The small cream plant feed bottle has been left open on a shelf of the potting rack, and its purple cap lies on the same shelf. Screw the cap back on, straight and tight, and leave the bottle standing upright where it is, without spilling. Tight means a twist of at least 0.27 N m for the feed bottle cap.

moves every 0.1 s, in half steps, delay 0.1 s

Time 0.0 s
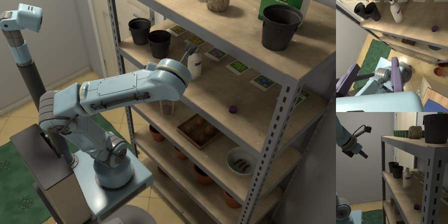C547 R502659435506563578594522475072e425659401

hold
B495500500
B482500500
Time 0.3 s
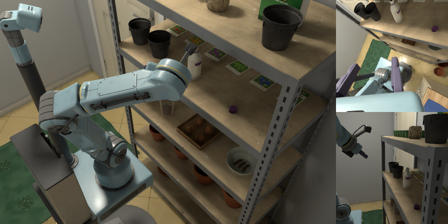C547 R502659435506563578594522475072e424659401

B469500500
B463499500
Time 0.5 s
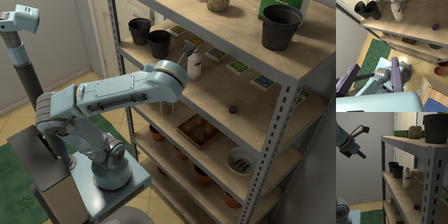C547 R497659431506563578594522475072e419659397

B467499499
B481500499
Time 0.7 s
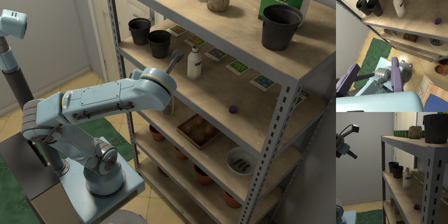C547 R492659426506562578594522475072e416659393

hold
hold
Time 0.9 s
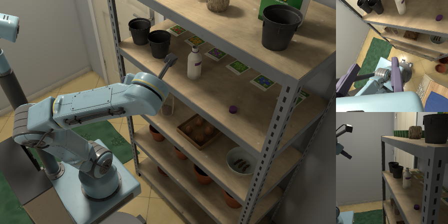C547 R490658424507562578594522475072e412659390

hold
hold
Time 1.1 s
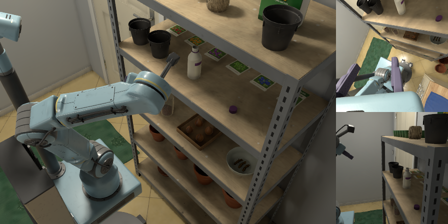C547 R491659425506563578594522475072e413659390

hold
hold
hold
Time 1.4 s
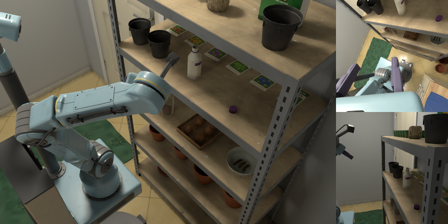C547 R491659425506563578594522475072e413659390

R516514508497502496500
R535530520496504495493
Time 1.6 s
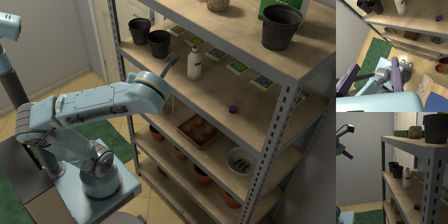C547 R492660425508563577594521474072e413659391

R555546533494504495500
R568558538493504492489
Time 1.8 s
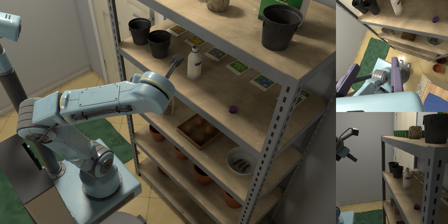C547 R497665429510564576594518472065e415657395

R578568541493504487500
R582572538495504488495
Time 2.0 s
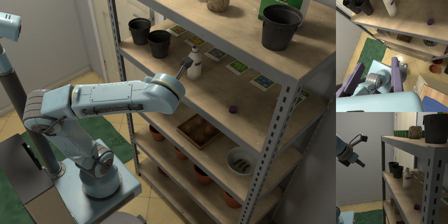C547 R506672433514566574595514470061e419655401

R578568532498502490500
R571562528500502491500
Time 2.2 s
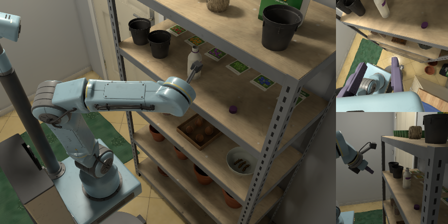C547 R513678436516566573595511470055e422654404

R558552523501502494497e554490569
R541536517502500496500e549494580
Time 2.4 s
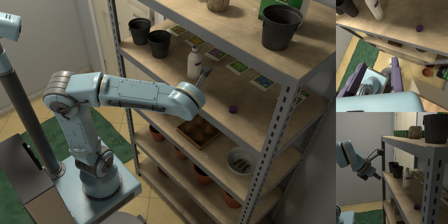C547 R521686439518565574595508469052e431652415

R531526514502500496500e552498604
R528522512502500496500e553504602
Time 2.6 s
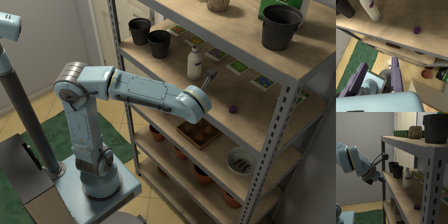C547 R525689441519564574595507469052e437652427

R539530516503500495495e564512585
R556544523505500494500
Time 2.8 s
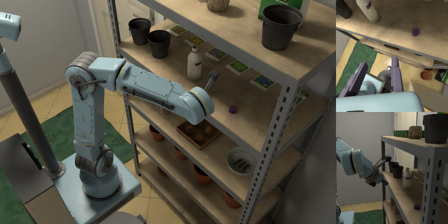C547 R529692442520563575595506469047e443653436

R567554531505500494500
R578560536508500493500
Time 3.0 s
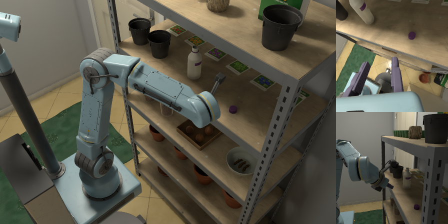C547 R536698446521561576595505470047e453656444

R583562539511500492500
R582560541511502492500
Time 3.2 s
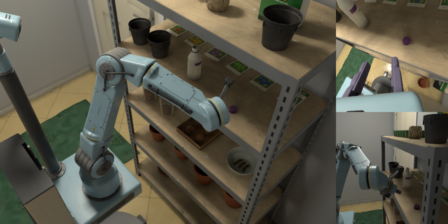C547 R545705450523557579595503470047e464660449

R573552538511502492500
R555540529509502491500e556536531
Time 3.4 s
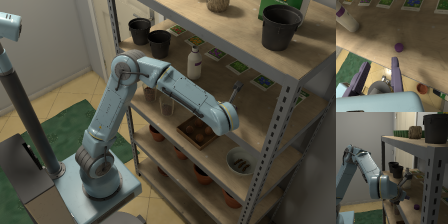C547 R554711454525553581595502469047e472665453

R539530520505502494500
R520516513
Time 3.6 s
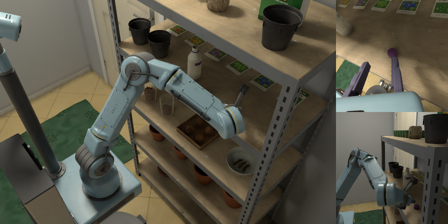C547 R558715456527551582595500469047e477668455

R507504504501502498500
hold
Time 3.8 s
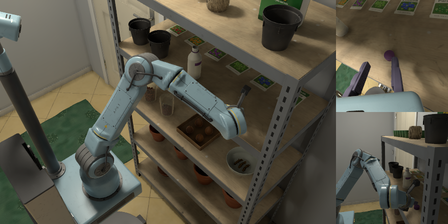C547 R559715456528550582595500468047e477669456

hold
R508506515
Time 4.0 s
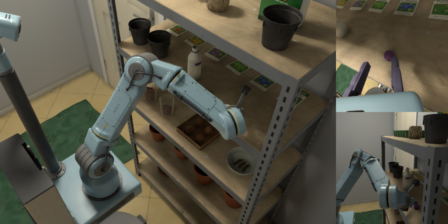C547 R559715456528550582595500468047e477669456

R514516530
R517528536
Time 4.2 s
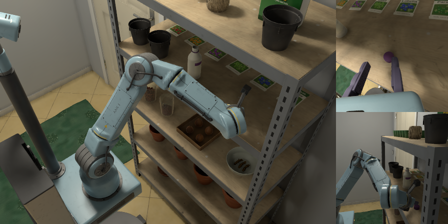C547 R561717460528550582595500468047e478670458

R515536532
R509536523
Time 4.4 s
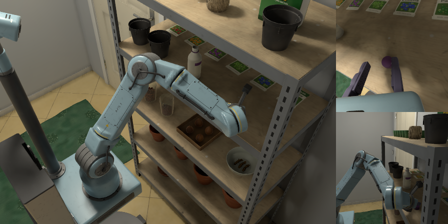C547 R563721463528550582595500468047e480672461

R502532514
R499522506
